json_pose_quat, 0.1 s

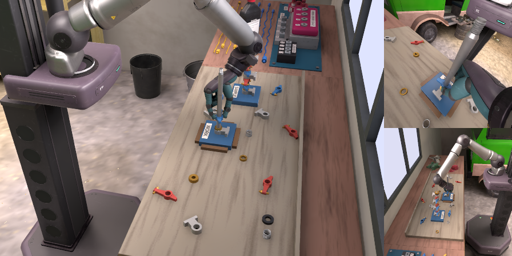R 476 96 111, 16 -34 -93, -91 -41 0, 9, tips 16 29 124, 15 63 125, 7 44 63, -10 42 57, -22 41 52. Base. Camera 662 -987 864, -20 78 -59, 97 24 0
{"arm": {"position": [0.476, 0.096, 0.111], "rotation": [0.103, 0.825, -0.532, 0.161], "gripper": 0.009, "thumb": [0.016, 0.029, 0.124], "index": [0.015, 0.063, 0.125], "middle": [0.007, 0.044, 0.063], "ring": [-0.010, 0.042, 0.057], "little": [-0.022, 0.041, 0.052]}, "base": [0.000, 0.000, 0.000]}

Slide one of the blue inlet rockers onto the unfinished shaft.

{"arm": {"position": [0.475, 0.096, 0.087], "rotation": [0.102, 0.823, -0.536, 0.157], "gripper": 0.000, "thumb": [0.017, 0.044, 0.120], "index": [0.018, 0.047, 0.119], "middle": [0.007, 0.045, 0.063], "ring": [-0.010, 0.043, 0.056], "little": [-0.022, 0.042, 0.051]}}
